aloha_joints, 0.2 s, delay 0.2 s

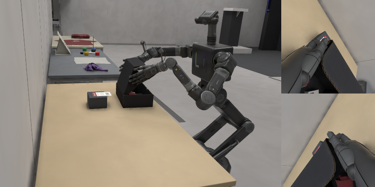R joints 82 48 -75 115 33 -50 164, 586 -70 233, 48 87 -15, 74 -49 -46, 30, tips 57 104 75, 26 143 97, 5 155 101, -17 148 94, -41 123 85. L joints 50 28 -32 115 31 -67 130, 587 67 231, 47 -87 -14, -75 -48 45, 31, tips 55 -104 74, 28 -144 95, 5 -156 99, -17 -146 96, -40 -121 87. Torso joints 233. Base. Camera 1076 1606 594, -30 -90 -31, -95 30 5
[0.865, 0.495, -0.559, 2.006, 0.539, -1.178, 2.272, 0.32, 0.055, -0.104, 0.074, 0.028, -0.144, 0.095, 0.005, -0.156, 0.099, -0.017, -0.146, 0.096, -0.040, -0.121, 0.087, 1.429, 0.833, -1.316, 2.014, 0.572, -0.877, 2.866, 0.32, 0.057, 0.104, 0.075, 0.026, 0.143, 0.097, 0.005, 0.155, 0.101, -0.017, 0.148, 0.094, -0.041, 0.123, 0.085, 0.233, 0.000, 0.000, 0.000]

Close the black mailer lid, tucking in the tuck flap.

[0.756, 0.591, -0.571, 2.103, 0.589, -1.079, 2.188, 0.28, 0.053, -0.104, 0.076, 0.026, -0.143, 0.097, 0.002, -0.150, 0.105, -0.018, -0.142, 0.100, -0.040, -0.124, 0.084, 1.245, 0.894, -1.219, 2.114, 0.512, -0.817, 2.735, 0.30, 0.054, 0.105, 0.075, 0.027, 0.143, 0.097, 0.004, 0.153, 0.102, -0.021, 0.140, 0.103, -0.040, 0.122, 0.086, 0.233, 0.000, 0.000, 0.000]
